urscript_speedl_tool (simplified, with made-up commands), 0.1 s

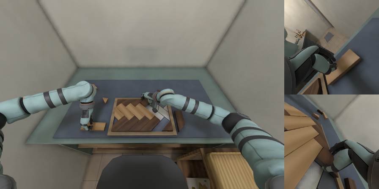R 26 532 374, -14 98 14, -69 -20 69, 39, tips 13 12 104, 20 63 105, 5 63 105. L -283 512 204, 0 100 0, 2 0 100, 5, tips 14 -33 100, 19 -51 103, 5 -51 102. Base. Head 0 45. Camera 570, 0 77 63, 100 0 0

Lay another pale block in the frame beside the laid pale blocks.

right: speedl(in_tool([0.000, 0.000, 0.000, 0.00, 0.00, 0.00]), a=5)
right: rq_move(178)
right: set_thumb([0.000, 0.000, 0.000])
right: set_index([0.000, 0.000, 0.000])
right: set_middle([0.000, 0.000, 0.000])
left: speedl(in_tool([0.000, 0.000, 0.000, 0.00, 0.00, 0.00]), a=5)
left: rq_move(209)
left: set_thumb([0.000, -0.018, 0.003])
left: set_index([0.001, 0.026, 0.001])
left: set_middle([0.000, 0.026, 0.002])
set_base([0.000, 0.000, 0.00])
set_head([0.00, 0.00])
